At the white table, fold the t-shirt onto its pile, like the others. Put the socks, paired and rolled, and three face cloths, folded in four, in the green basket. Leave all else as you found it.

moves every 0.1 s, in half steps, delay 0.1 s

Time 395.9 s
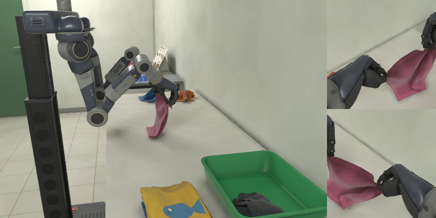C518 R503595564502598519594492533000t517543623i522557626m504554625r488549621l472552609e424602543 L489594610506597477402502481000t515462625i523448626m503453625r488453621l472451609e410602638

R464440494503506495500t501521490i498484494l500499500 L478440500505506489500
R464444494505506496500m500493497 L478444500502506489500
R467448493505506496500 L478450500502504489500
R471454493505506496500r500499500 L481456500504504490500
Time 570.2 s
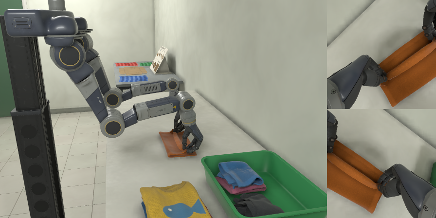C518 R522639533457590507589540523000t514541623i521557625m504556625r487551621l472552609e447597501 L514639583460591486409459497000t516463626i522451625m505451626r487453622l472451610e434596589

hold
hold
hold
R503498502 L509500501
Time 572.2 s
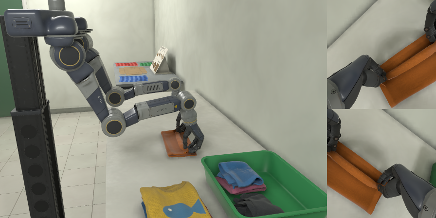C518 R523639533457590507589540523006t515539623i521560625m504562625r487561622l471561610e448596502 L517639583460591486409460497001t516460624i521445627m504442626r487444622l470440611e437594589

R503496499t500489500i500507500r500507499l501507499 L500496500t500512500i500487499r500490499l501493498
R506496502500498493500t500497500 L504496500503500492500t500503500i500494500
R511494502501498484500 L511494502504500486500r500496500
R513494501502500482500 L513494501505502482500
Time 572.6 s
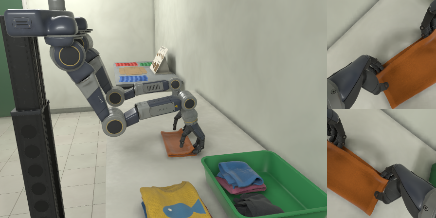C518 R524638533459591507589538523040t515519624i521574625m504574625r487574621l472576609e448596502 L518638583462592487408462496040t515481624i521425625m504426625r487427621l472424609e437595589

R515494502502500482500 L515492502505502482500
R515494502502498482500 L513494501506500483500
R513494501501498484500 L512496503506500483500
R506496502502500489500 L506496502
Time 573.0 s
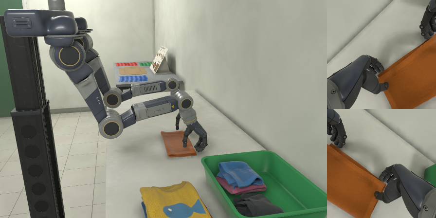C518 R527637534470595508593527524040t515519624i521574625m504574625r487575621l472576609e445598501 L522637584473596490404473496040t515480624i521425626m504425625r488426622l472423609e434596589

R502498501500500496500 L500498500
hold
hold
R497488501501494498500t500503500i500497500m500497500r500497500l500497500 L497488505499502497500
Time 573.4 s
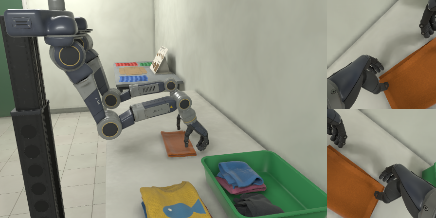C518 R529637534476597508595521525040t515519624i521574625m504574625r487575621l472576609e444598500 L524637584479597492402479496040t515480624i521425626m504425625r488426622l472423609e432597589

R495478504501486498500t500507499m500499500 L498478511500506496500
R492472509502482497500t500503500m500498500 L496474517501506498500
R491472513502480497500t500507499i500497500 L494472520501506498500
R489472517502476497500t501513497i500493499m500496499 L491472525500508496500
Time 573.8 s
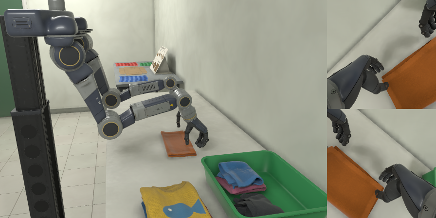C518 R529633535477597507592519533033t515524624i521571625m504573625r487572621l472574609e445598500 L523634586480598493402480499040t515480624i521425626m504425625r488426622l472423609e433597589

R486474522502474497500t500501500i500499500m500499500 L489474529500510496500
R485476528502474494500t499493501i500502500 L487474532500508496500
R482478531502474494500m500501501 L485476535500508496500
R480482535502472497500t500495501 L481480540500510496500
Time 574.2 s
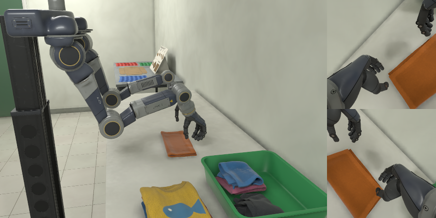C518 R527628540480598504585516550027t515528623i521569625m504571625r487572621l472573609e446598500 L522628593483598495401484505040t515480624i521425626m504425625r488426622l472423609e432597591

R479484541503470495500 L480482542500512496500
R479488541503468495500 L477482544500512496500
R479492541503468495500 L474484545500510496500
R478496543503468495500 L474488545500510496500
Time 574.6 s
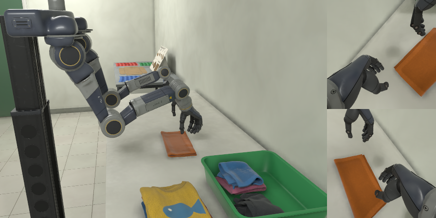C518 R523625548483598501574512566033t515523624i521570625m504571625r487572621l472573609e447597501 L519624601486599496402487512040t515480624i521425626m504425625r488426622l472423609e430598594

R477500544503468495500 L472488544500512496500
R477502544502466494500 L470490543500512496500
R478506543503466492500 L469492544500510496500
R480508542504468493500 L468494543500510496500
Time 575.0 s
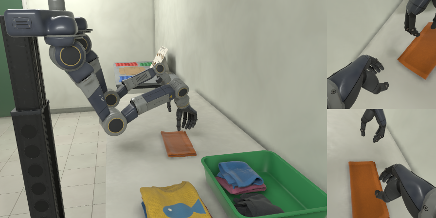C518 R518625559487599499552508585033t515523624i521570625m504571625r487572621l472573609e448596503 L512621613490599497403491522040t515480624i521425626m504425625r488426622l472423609e427599596

R479510541503468495500 L467494541502512494500
R480512539503470495500 L466496538500512496500
R483514539503470495500 L465498537500510496500
R482516536503470495500 L466500535500510496500
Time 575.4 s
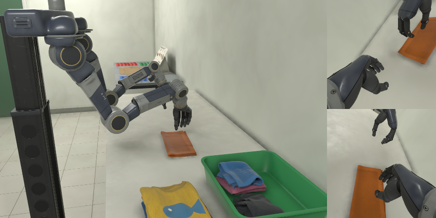C518 R514627568492600498530504595033t515523624i521570625m504571625r487572621l472573609e450595505 L505620622494600498405495530040t515480624i521425626m504425625r488426622l472423609e424600599

R484516533503472495500 L465500532500510496500
R485518531503474495500 L466500528502508497500
R486518526503476495500 L468500525502508497500
R488518523502478497500 L469500523499508497500
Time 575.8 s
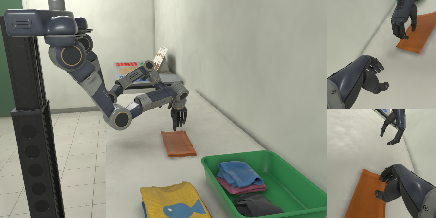C518 R511630575496600499511502599033t515523624i521570625m504571625r487572621l472573609e452593508 L499621629497600499407498536040t515480624i521425626m504425625r488426622l472423609e422601600

R490518522502480497500 L471500519499508497500
R491516518502482497500 L475502517501506498500
R494514513502484497500 L478500512501504498500
R496508507501490498500 L485498505
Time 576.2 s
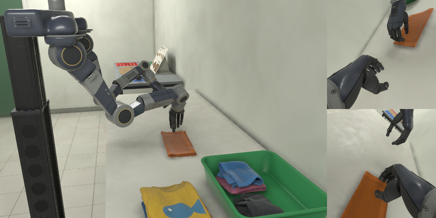C518 R509635582499600500492500600033t515523624i521570625m504571625r487572621l472573609e454591510 L492621635500600500409500542040t515480624i521425626m504425625r488426622l472423609e420601601

L494498498500502500500
hold
hold
hold
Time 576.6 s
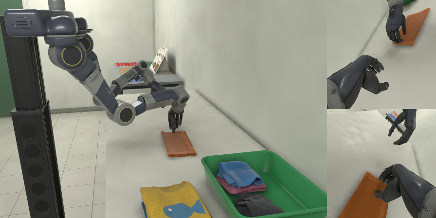C518 R509637583500600500488500599033t515523624i521570625m504571625r487572621l472573609e455590511 L490621636500600500410500543040t515480624i521425626m504425625r488426622l472423609e419601601

hold
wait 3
R499508497
R499518497
R498520499501500498500
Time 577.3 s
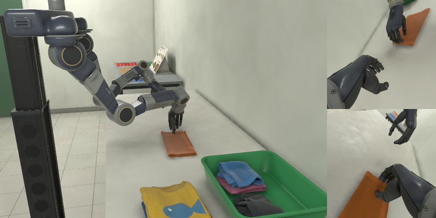C518 R509638583500600500488500599033t515523624i521570625m504571625r487572621l472573609e455590511 L490621636500600500410500543040t515480624i521425626m504425625r488426622l472423609e420601601

R498518499
R497510498
hold
hold
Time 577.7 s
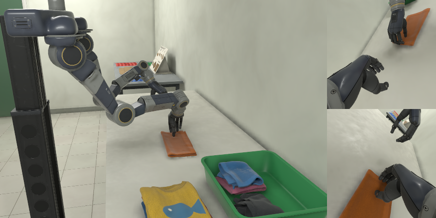C518 R509641583500600500488500599033t515523624i521570625m504571625r487572621l472573609e454590511 L490621636500600500410500543040t515480624i521425626m504425625r488426622l472423609e420601601

R498500499
R498504499
R498504499
R498504496
R498504496i500501501
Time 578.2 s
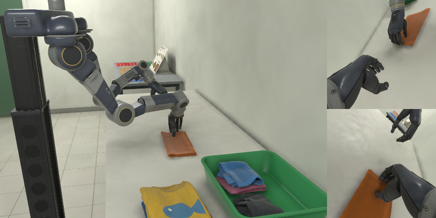C518 R509642583500600500488500599033t515522624i521570625m504571625r487572621l472573609e454590511 L490621636500600500410500543040t515480624i521425626m504425625r488426622l472423609e420601601

hold
R498506499
hold
hold
R498506496i500502500
Rm501501501
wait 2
Rt499505500i500495500m500495500r500495500l500495500
R496506495
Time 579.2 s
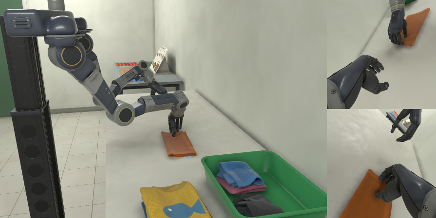C518 R509642583501600501488500599033t516523624i521571625m505571625r487572621l472573609e455590511 L490621636500600500410500543040t515480624i521425626m504425625r488426622l472423609e420601601

R497506493t500505500i500495500m499495500r500495500l500495500
Rt500505500i500495500m499495500r500495500l500495500
R497506493t500505500i500495500m500495500r500495500l500494500
R497506493t500505500i500495500m500495500r500495500l500494500
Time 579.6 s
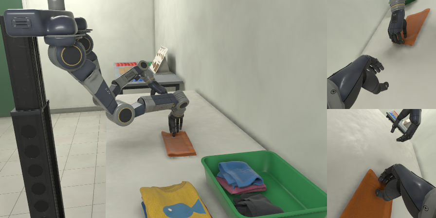C518 R509642583501600501488499599023t515526625i521565625m504565625r487566621l472567609e454590510 L490621636500600500410500543040t515480624i521425626m504425625r488426622l472423609e420601601

R497506493t500506500i500494500m500495500r500495500l501494500
R497508493t500506500i500494500m500495500r500495500l501494500
R497508493t500507500i500494500m500495500r500495500l500494500
R497508493t500508499i500494499m500495500r500495500l500494500
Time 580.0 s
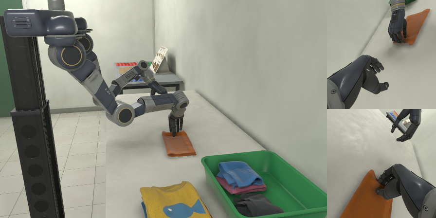C518 R509642582501600501488500599013t515530625i521558626m504558625r487559622l473559610e454590510 L490621636500600500410500543040t515480624i521425626m504425625r488426622l472423609e420601601

R497508493t500503499i500493499m500495500r500495500l500494500
Ri500493500m500494500r500495500l500494500
Ri500494499m500493499r500495500
Ri500497499m500495499r500494500
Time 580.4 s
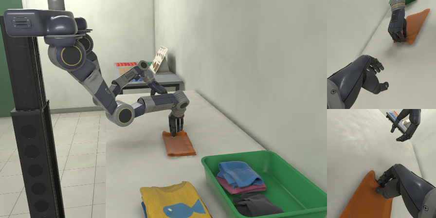C518 R509642582501600501488499599008t516531625i521553626m504555626r487553622l472552610e454590510 L490621636500600500410500543040t515480624i521425626m504425625r488426622l472423609e420601601

Rt500515496i499494498m501496498
Rt501525492i499490496m501495497
Rt502532488i498486494m501493496
Rl500499500
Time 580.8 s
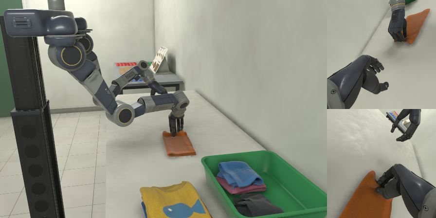C518 R509642582501600501488499599005t516532625i521552626m504552626r487548622l472550610e454590510 L490621636500600500410500543040t515480624i521425626m504425625r488426622l472423609e420601601

Ri499485493m500492496
R499494497t503529488
R500484493m501492496
R498474489
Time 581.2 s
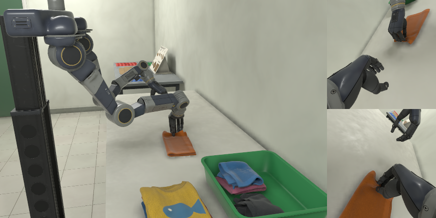C518 R509641581500600500488500599003t516534625i521552626m503552626r487548622l472549610e454590510 L490621636500600500410500543040t515480624i521425626m504425625r488426622l472423609e420601601

R496466488499500502500
R500462486502500501500
R503460476509500501500
R503460466515500502500
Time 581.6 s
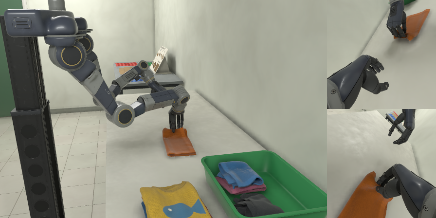C518 R509635579500600501488499599003t517534625i522552626m504552626r487548622l472549610e454591509 L490621636500600500410500543040t515480624i521425626m504425625r488426622l472423609e420601601

R503460462518500502500
R504464457519500503500
R504474448521500504500
R507484440521500504500
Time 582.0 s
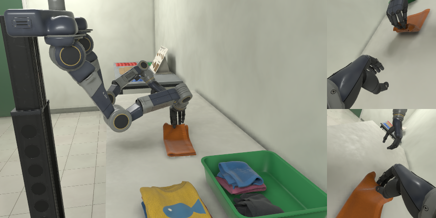C518 R510626572498599514488486598003t517535625i522553626m504552626r487548622l472549610e452594504 L490621636500600500410500543040t515480624i521425626m504425625r488426622l472423609e420601601

R508488436522500502500
R507488445519500503500
R502494471
hold
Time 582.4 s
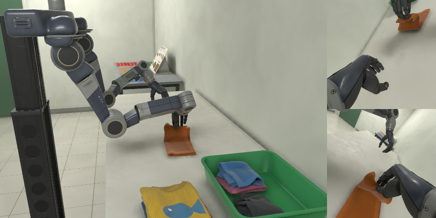C518 R512623560496595529488470595003t517535624i522553626m504553626r487548622l472549610e449597498 L490621636500600500410500543040t515480624i521425626m504425625r488426622l472423609e420601601

R497500501500500500500
hold
hold
R502506475509500501500
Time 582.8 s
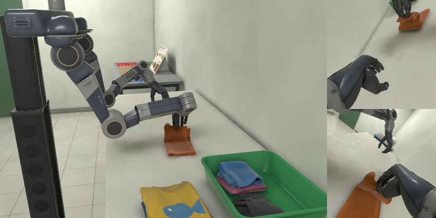C518 R512623559496595530489469594003t517535624i522553626m504553626r487548622l472549610e449597498 L490621636500600500410500543040t515480624i521425626m504425625r488426622l472423609e420601601

R506514449518500502500
R507518440521500501500
R508518443521500501500
R505524451515500502500
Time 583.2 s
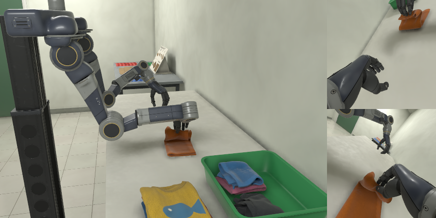C518 R513625551495591540489460591002t517536624i522554626m504553626r487548622l472549610e448598495 L490621636500600500410500543040t515480624i521425626m504425625r488426622l472423609e420601601

R504530457511500502500
R503532462509500501500
R504530464509500501500
R503530473
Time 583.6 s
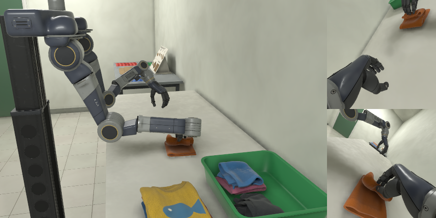C518 R514632542494587549489450586002t517536624i522554626m504553626r487548622l472549610e449598492 L490621636500600500410500543040t515480624i521425626m504425625r488426622l472423609e420601601

R501528484
R498516492
hold
R498500499
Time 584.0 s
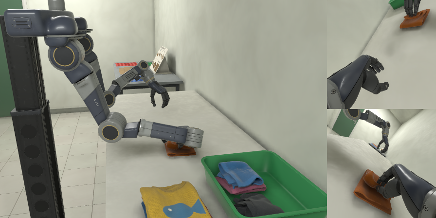C518 R515637538494586551490448585002t517536624i522554626m504553626r487548622l472549610e450597491 L490621636500600500410500543040t515480624i521425626m504425625r488426622l472423609e420601601

hold
Rt501526489i497483493l500501500
R498498499496500500500t500517493i498492496m500498497r500506501l499505500
R500496500491500499500t500498499i501508500m500511499r500514501l498517501
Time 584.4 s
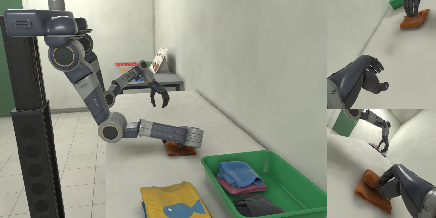C518 R515637537494586551490449585002t516536624i520554626m504553626r487548622l472549610e450597491 L490621636500600500410500543040t515480624i521425626m504425625r488426622l472423609e420601601

R499496502489500498500t500485500i503515500m500519500r499521500l499524500
R497496501488500497500t499482501i501519499m500515499r500520499l501518500
R498498499487500499500t499484501m500512500r501513499l501509499
R498496499488500500500t500494500i500506499m500505499r501507499l501506499
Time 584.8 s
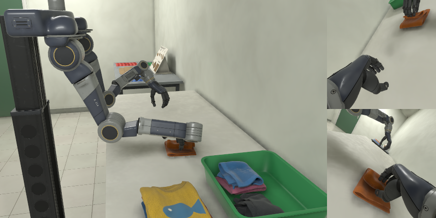C518 R515637537495590544489456589029t515525624i521568626m504570626r486568622l471571610e449598491 L490621636500600500410500543040t515480624i521425626m504425625r488426622l472423609e420601601

R499494494487500499500t500499500i500501500m500502500
R499492490485500498500r500501500
R500490488485500498500
R499492487484500499500
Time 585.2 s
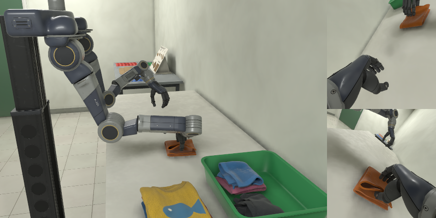C518 R516636536496594533489467594040t515519624i521574625m504574625r487575621l472577609e449598491 L490621636500600500410500543040t515480624i521425626m504425625r488426622l472423609e420601601

R499492487482500498500
R500492488485500498500
R500494493492500497500
hold
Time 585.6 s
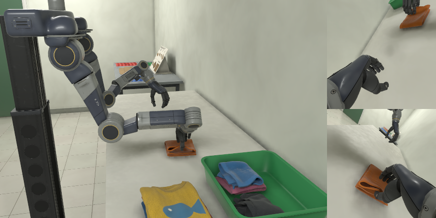C518 R516635533497598521488479597040t515519625i521574625m504574625r487575622l472577609e449598491 L490621636500600500410500543040t515480624i521425626m504425625r488426622l472423609e420601601

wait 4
R497500501
hold
hold
hold
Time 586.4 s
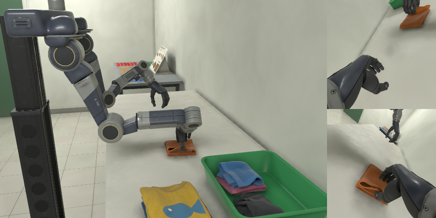C518 R516635533498598521488479597040t515519625i521574625m504574625r487575622l472577609e449598491 L490621636500600500410500543040t515480624i521425626m504425625r488426622l472423609e420601601

R497486501494500501500t500499500i500501500m500501500r500501500l500501500
R496472502488500500500
R495468516485498498500
R494472532485498498500
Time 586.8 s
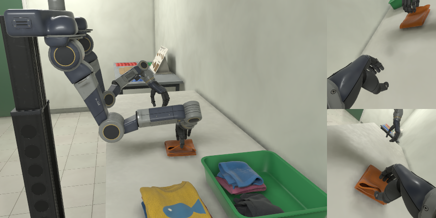C518 R516631533498599515488484598042t515518625i521575625m504575625r487575622l472578609e449597491 L490621636500600500410500543040t515480624i521425626m504425625r488426622l472423609e420601601

R493480545483500496500
R491490551481500497500
R490498553481500497500
R491506551482500498500
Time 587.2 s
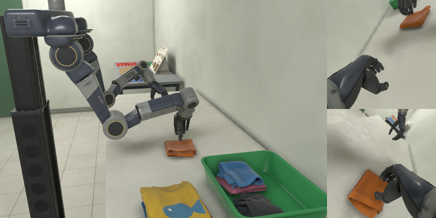C518 R514628543500600501487499599042t515518625i521575625m504575625r487576622l472578609e451596495 L490621636500600500410500543040t515480624i521425626m504425625r488426622l472423609e420601601

R492512547482500498500
R492514542485500498500
R494514536488498497500
R493514526489498498500
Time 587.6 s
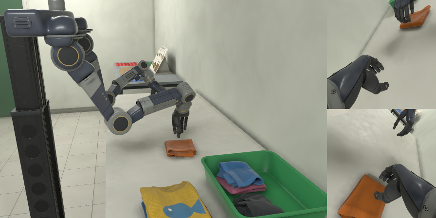C518 R513631553501599488487512598042t515518625i521575625m504575625r487576622l472578609e453594499 L490621636500600500410500543040t515480624i521425626m504425625r488426622l472423609e420601601

R496508514494500498500
hold
R498498499
hold
R497502498
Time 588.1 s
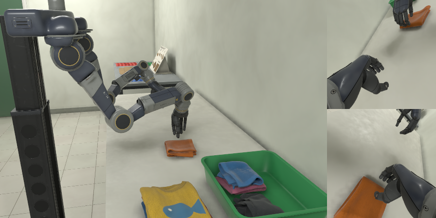C518 R513632556502599484487516598042t515518625i521575625m504575625r487576622l472578609e454593501 L490621636500600500410500543040t515480624i521425626m504425625r488426622l472423609e420601601

R500520493
R500536488
R499532490503500499500
R500520496
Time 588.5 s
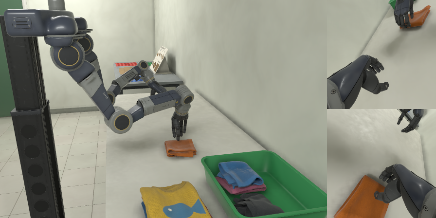C518 R513637555502599484487516598042t515518625i521575625m504575625r487576622l472578609e453594501 L490621636500600500410500543040t515480624i521425626m504425625r488426622l472423609e420601601

R499516497503500499500
R498516496
R498510496
hold
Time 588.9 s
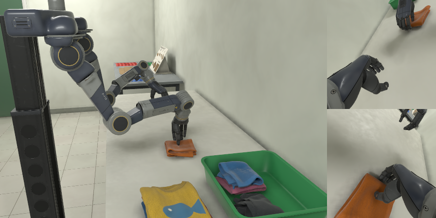C518 R513641555502599486487514598042t515518625i521575625m504575625r487576622l472578609e452595500 L490621636500600500410500543040t515480624i521425626m504425625r488426622l472423609e420601601

hold
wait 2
R499502497502500501500
R499504497
R499504497
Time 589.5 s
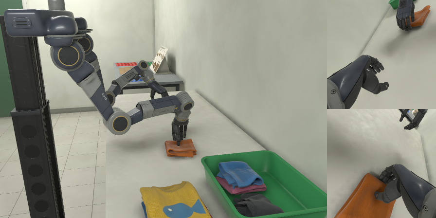C518 R513642555502599486487514598041t515519624i521575625m504575625r487576622l472578609e452595500 L490621636500600500410500543040t515480624i521425626m504425625r488426622l472423609e420601601

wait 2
Rt500505500i500495500m500495500r500495500l500494500
R498502496
Ri500495500m500495500r500495500l500494500
Rt499505500i500495500m500495500r500495500l500495500
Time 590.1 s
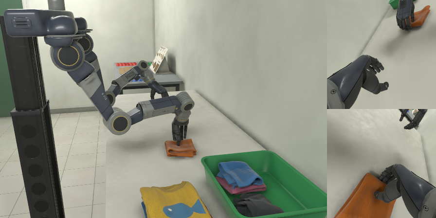C518 R513642554502599486487514598036t516520625i521572625m504572625r487572622l472573609e452595500 L490621636500600500410500543040t515480624i521425626m504425625r488426622l472423609e420601601

Ri500495500m500495500r500495500l500495500
Rt500506500i500495500m500495500r500495500l500495500
R497504501t500507500i500495500m500495500r500495500l500495500
Rt500507499i500495500m500495500r500495500l500495500
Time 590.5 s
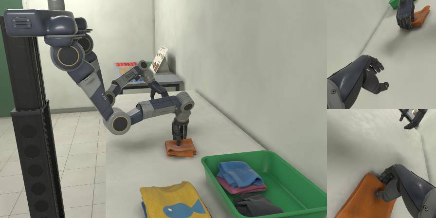C518 R513642554502599486487514598029t515522625i521566625m504566625r487566622l472567609e452595500 L490621636500600500410500543040t515480624i521425626m504425625r488426622l472423609e420601601

Rt500502499i500495500m500495500r500495500l500495500
Ri500495500m500495500r500495500l501495500
Ri500494500m500495500r500495500l501495500
R497502498i500494500m500495500r500495500l500495500
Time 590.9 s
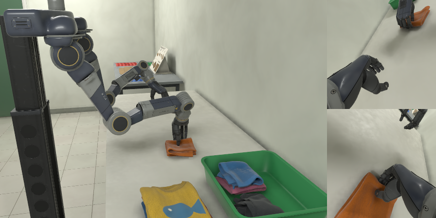C518 R513642554502599486487514598022t515523625i521561626m504561625r487560622l472561609e452595500 L490621636500600500410500543040t515480624i521425626m504425625r488426622l472423609e420601601

Ri500494500m500495500r500495500l500495500
Ri500493500m500494500r500495500l500495500
R498504499i500493499m500494500r500495500l500495500
Ri500492498m500494499r500495500l500495500
